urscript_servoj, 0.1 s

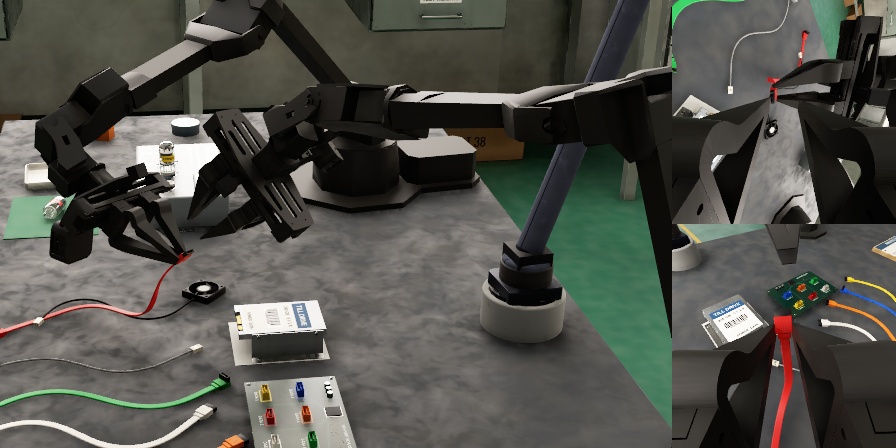R joints 31 45 60 60 89 65, 413 -50 119, -55 67 -49, 72 68 12, 13. L joints 62 21 82 -27 38 -65, 381 -21 168, 54 -43 -72, 39 -63 67, 24. Camera 578 1075 664, -27 -87 -41, -96 29 2
servoj([0.5456, 0.7895, 1.0451, 1.0413, 1.5620, 1.1349]) # right
rq_move(205) # right
servoj([1.0900, 0.3693, 1.4392, -0.4687, 0.6696, -1.1339]) # left
rq_move(162) # left

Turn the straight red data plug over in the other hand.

servoj([0.5431, 0.7839, 1.0638, 1.0680, 1.5474, 1.1486]) # right
rq_move(223) # right
servoj([1.0899, 0.3855, 1.4218, -0.4686, 0.6699, -1.1348]) # left
